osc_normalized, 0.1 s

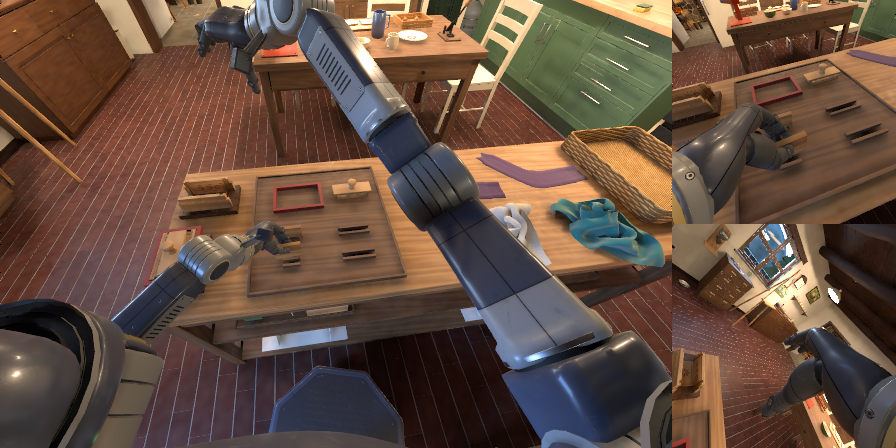R 633 281 453, 40 38 -84, 23 84 49, 96, tips 15 -12 123, 21 106 124, 4 106 125, -13 107 122, -28 104 102. L 435 178 105, 12 -48 -87, -97 -24 0, 5, tips 17 -41 123, 21 -61 123, 4 -60 123, -10 -40 66, -21 -39 60. Base. Camera 107 10 672, 59 6 -80, 11 -99 0

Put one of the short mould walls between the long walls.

[0.000, 0.000, 0.000, 0.000, 0.000, 0.000, -1.00, 0.000, 0.000, 0.000, 0.000, 0.000, 0.000, 0.000, 0.000, 0.000, 0.000, 0.000, 0.000, 0.000, 0.000, 0.000, 0.026, 0.054, 0.057, 0.000, -0.007, 0.053, 1.00, 0.000, 0.000, 0.000, 0.000, 0.000, 0.000, 0.000, 0.000, 0.000, 0.000, 0.000, 0.000, 0.000, 0.000, 0.000, 0.000, 0.000, 0.000]
